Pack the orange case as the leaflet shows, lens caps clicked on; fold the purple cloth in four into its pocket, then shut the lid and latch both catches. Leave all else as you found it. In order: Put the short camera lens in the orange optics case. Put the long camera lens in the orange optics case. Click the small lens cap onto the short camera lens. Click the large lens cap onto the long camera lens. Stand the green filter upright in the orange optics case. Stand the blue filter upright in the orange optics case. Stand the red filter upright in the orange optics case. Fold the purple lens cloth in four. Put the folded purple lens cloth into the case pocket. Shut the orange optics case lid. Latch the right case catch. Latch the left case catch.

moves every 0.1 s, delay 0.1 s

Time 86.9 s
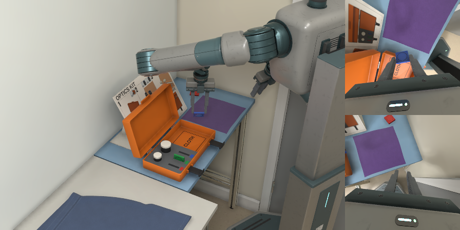C535 R602801719476591535583500556030e678782652 L531809688499600496600501495049e480711634

L478490420477517503500
L477490421478517504500
L477491423478518505500e493488488
L477493425479518506500
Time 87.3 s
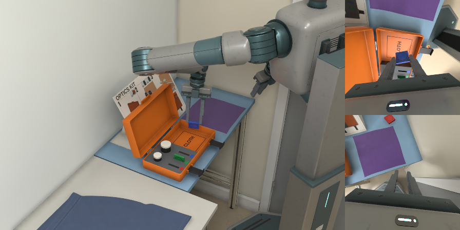C535 R602801719476591535583500556030e678782652 L524807664494597475597500477049e476706627

L477496428479517507500
L478502435479517508500
L481510444480517509500
L487513461485513508500
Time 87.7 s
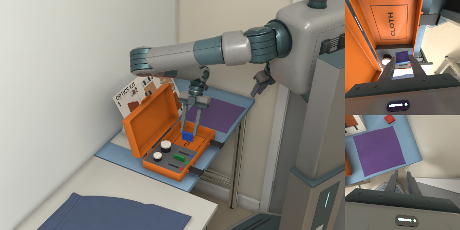C535 R602801719476591535583500556030e678782652 L517806643481588457591500460049e474704623

L493512478491508505500
L498508490
L500505497
hold
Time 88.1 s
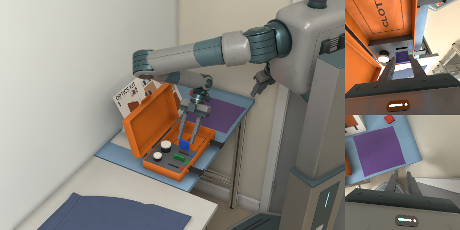C535 R602801719476591535583500556030e678782652 L514810635472582450587500451049e476708626

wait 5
L502499500
hold
hold
L502503500498501500500
L502507499497502499500
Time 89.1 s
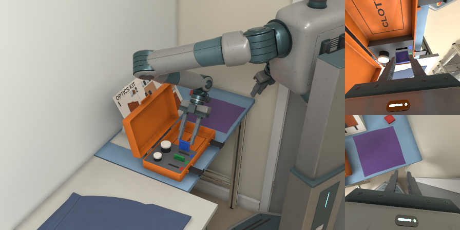C535 R602801719476591535583500556030e678782652 L514810635472582450587500451049e477709626

L502511499
L501513500498501499500
L501513500
L501513500e504506506
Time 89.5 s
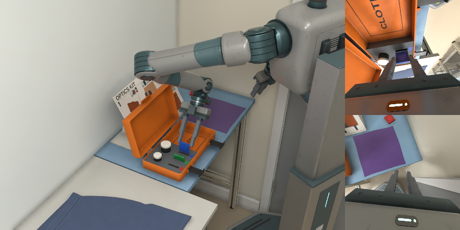C535 R602801719476591535583500556030e678782652 L515813635472581448586498450049e478711628

hold
hold
hold
hold
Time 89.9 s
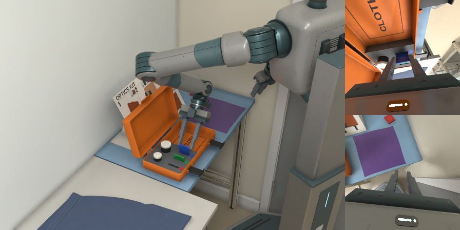C535 R602801719476591535583500556030e678782652 L514817635472581448586497450049e479712629

L501504500
L501509500
L501514500
L502515499500500500515
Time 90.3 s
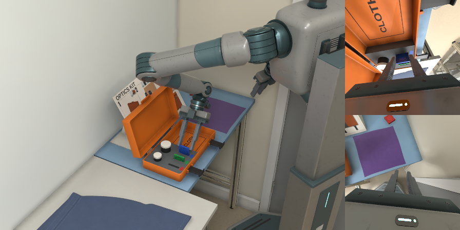C535 R602801719476591535583500556030e678782652 L514819635473581448587497450049e479713629

L502511499
hold
hold
hold
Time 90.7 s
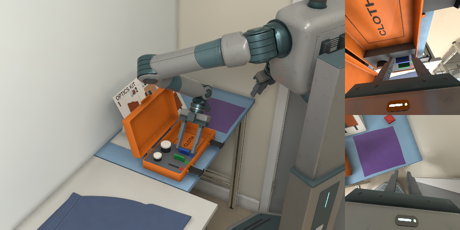C535 R602801719476591535583500556030e678782652 L515822635473581448587497450064e480716630

hold
L501499500
hold
hold
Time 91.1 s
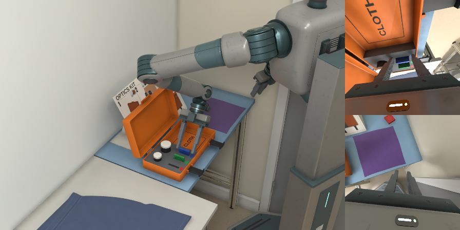C535 R602801719476591535583500556030e678782652 L515822635473581448586497450064e480716630

hold
L501481500
L502465502501499500500
L506460513505494498500
L510468526509488496500
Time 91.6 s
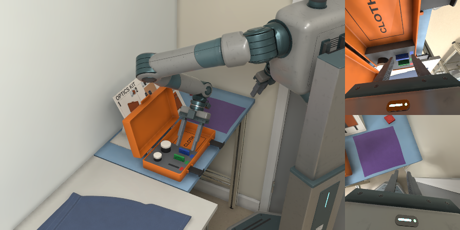C535 R602801719476591535583500556030e678782652 L515817636473581449587497450064e479714629

L514481540513483495500
L517490549514480494500e496489498
L517495555516479494500e498492501
L518498559516479495503
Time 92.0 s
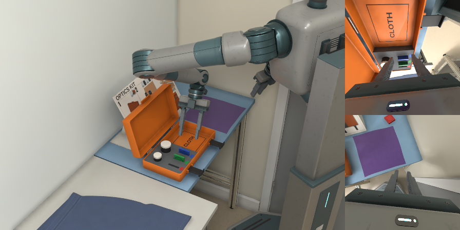C535 R602801719476591535583500556030e678782652 L518811647486589456594498465064e476708626

L518499561517480496500
L518500562517480497500
L518500562518480498500
L517500563518479499500
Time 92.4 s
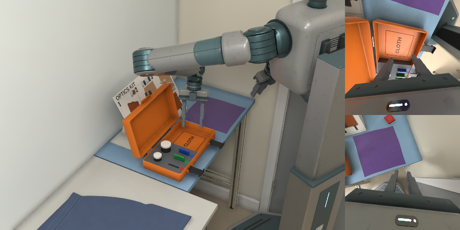C535 R602801719476591535583500556030e678782652 L523811666498595470599498486067e477707628

L517499563518479500500
L516499563518479501500
L516499563518479502500e509510516
L515499563518480503500e511511519
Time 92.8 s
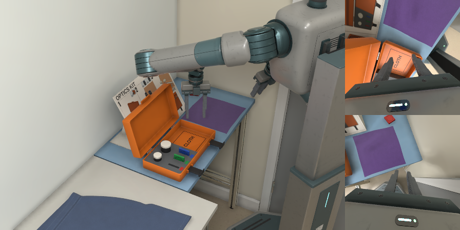C535 R602801719476591535583500556030e678782652 L528811686502599488600499509067e479710631

L515499564518480504500e513513522
L514499563518480504500e516515524
L514499563518479505500
L513498563517479506503
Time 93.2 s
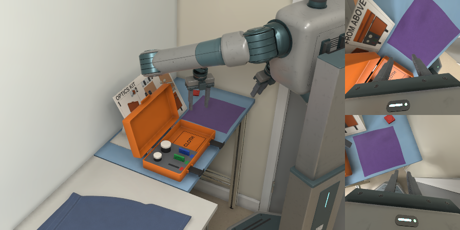C535 R602801719476591535583500556030e678782652 L532811705499600507595499530067e482714638

L512498562517479508500
L511499561516480509500
L508500561516480510500
L507501560515480510500e536520538
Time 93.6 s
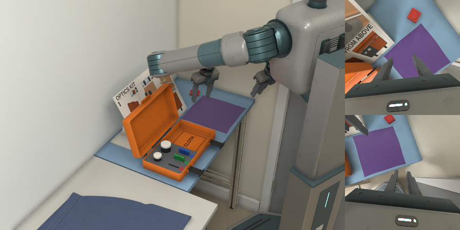C535 R602801719476591535583500556030e678782652 L535811725488597522586500550070e490720647

L504503559515479511500e540520539
L502504559514479512500e544519541
L499507557514480513500e549520540
L497508557513480514500e554519541
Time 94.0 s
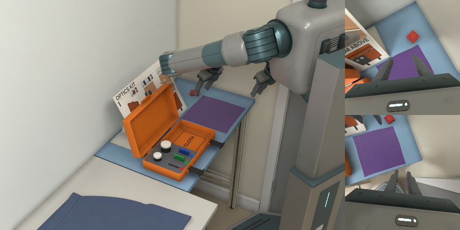C535 R602801719476591535583500556030e678782652 L536812743471591531573500568070e501726659

L494510556512480514500e560518541
L492512554511480515500e566516542
L491513550510481515500
L490513547509482515500
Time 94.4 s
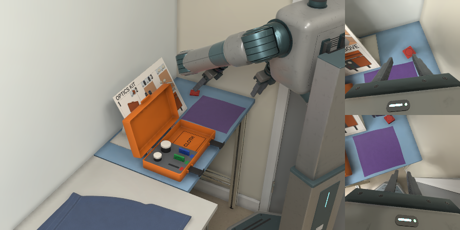C535 R602801719476591535583500556030e678782652 L534816761452581533557500582070e518732671

L491510535507486512500
L494505521504491508500
hold
hold
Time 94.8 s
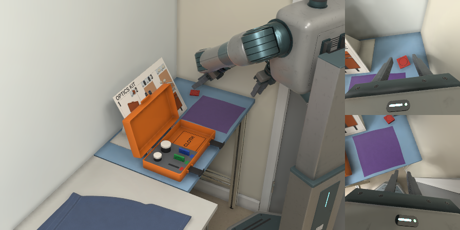C535 R602801719476591535583500556030e678782652 L532819772438573530544500590070e539735681

hold
hold
hold
hold
hold
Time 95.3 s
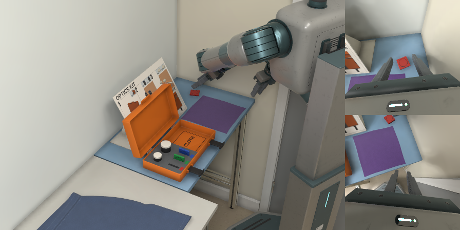C535 R602801719476591535583500556030e678782652 L532819772437572530544500590070e541735682

L500499498
hold
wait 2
L500516496501500499500
L501532495
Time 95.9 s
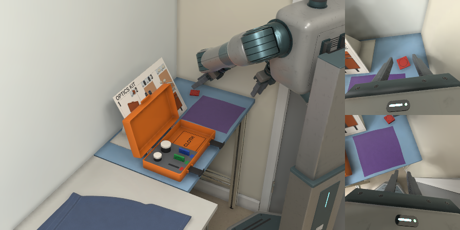C535 R602801719476591535583500556030e678782652 L532819772437572530544500590070e540735682

L501539495
L501533497
L501520498
L501510498
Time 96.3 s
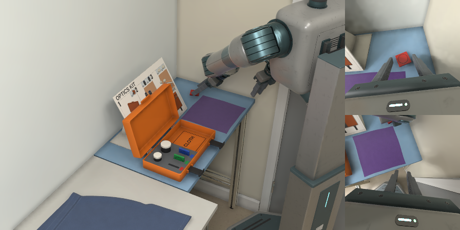C535 R602801719476591535583500556030e678782652 L532830771438572530543500590070e546740681

hold
L500500498500500500460
L500499499500500500460
L500499499500500500460
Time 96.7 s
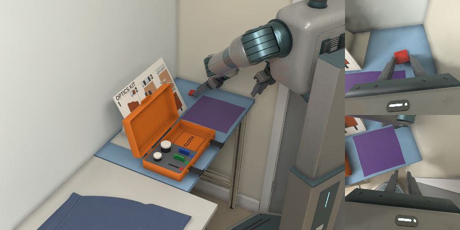C535 R602801719476591535583500556030e678782652 L532832771438572531544500590049e549741681

L500499499500500500490
L500497499500500500490
L500487499500500500490e491493502
L500476497500500499500e477488501
L503468489498504496500
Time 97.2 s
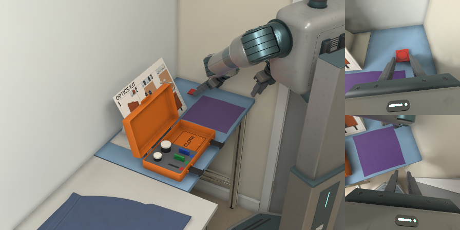C535 R602801719476591535583500556030e678782652 L532831771438572531544500590049e548741681

L507468479496509492500
L511469466493514489500
L515472454492517487500e427485467
L514475444490518486500e429483463
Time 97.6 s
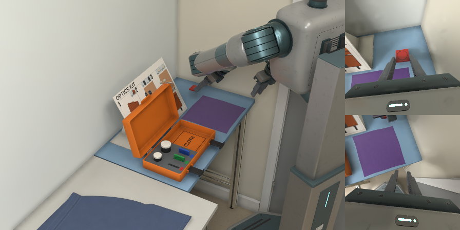C535 R602801719476591535583500556030e678782652 L534821765447578533552499585049e532736677

L512480438489518485500e433483460
L507484435487519486500e438482458
L502487434486519486500e443481456
L498489433486519487500e448480455
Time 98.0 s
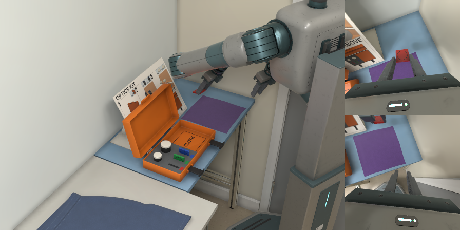C535 R602801719476591535583500556030e678782652 L538815747465588533568499574049e511731665

L494491432485519487500e451478455
L491493431485519488500e455477455
L488494430484519489500e459476456
L487494430484519490500e464475458
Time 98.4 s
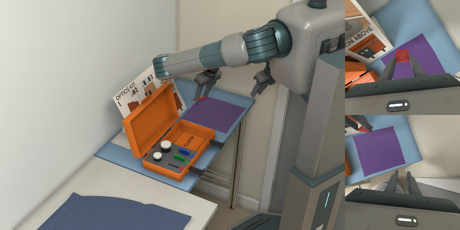C535 R602801719476591535583500556030e678782652 L535813726483596524581500559049e495725651

L486495430483519490500
L485495430483519491500
L484495430482519492500
L484494429482519493500
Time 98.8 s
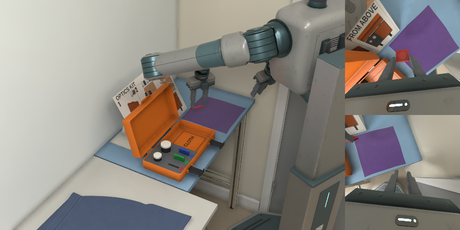C535 R602801719476591535583500556030e678782652 L531811705496599509591500541049e484718638

L483494429482519494500
L482493429481519495500
L482494429481519496500e486480477
L482493429481519497500e489483480
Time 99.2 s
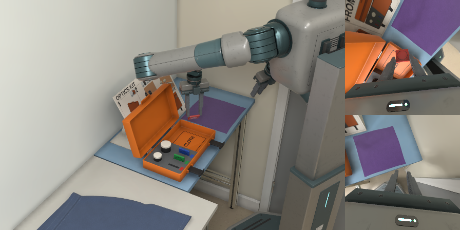C535 R602801719476591535583500556030e678782652 L525810684502600491598500522049e478712627

L481493429481519498500e490484481
L481492429481519499500
L479492429481519500500
L479492429480520501500
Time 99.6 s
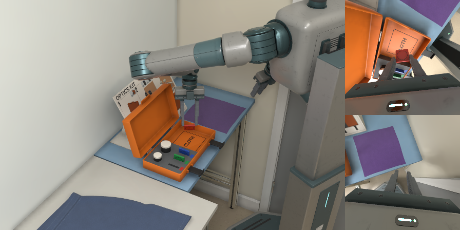C535 R602801719476591535583500556030e678782652 L519808662501596472600500502049e475707620

L479492429480520502500
L478492431481519503500
L478492433481519504500e498496491
L478494435482519505500
